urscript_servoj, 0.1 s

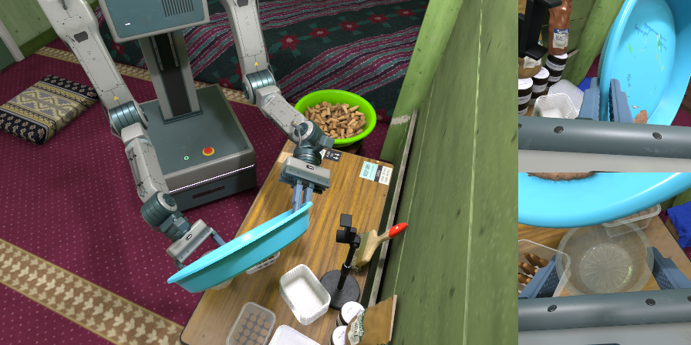R joints 23 -8 67 26 -42 137, 755 -71 111, 72 41 -56, 50 -87 0, 97. L joints 25 1 80 -124 40 -30, 794 141 295, 84 -52 -16, -43 -81 39, 10. Torso joints 419. Camera 1168 -71 927, -62 20 -76, 36 93 -5
servoj([0.3936, -0.1455, 1.1664, 0.4611, -0.7270, 2.3979]) # right
rq_move(30) # right
servoj([0.4438, 0.0192, 1.3901, -2.1659, 0.6974, -0.5238]) # left
rq_move(231) # left
set_torso([0.419])

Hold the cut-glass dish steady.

servoj([0.3922, -0.1455, 1.1700, 0.4621, -0.7272, 2.3972]) # right
rq_move(42) # right
servoj([0.5018, -0.0356, 1.2409, -2.0342, 0.6270, -0.7558]) # left
rq_move(255) # left
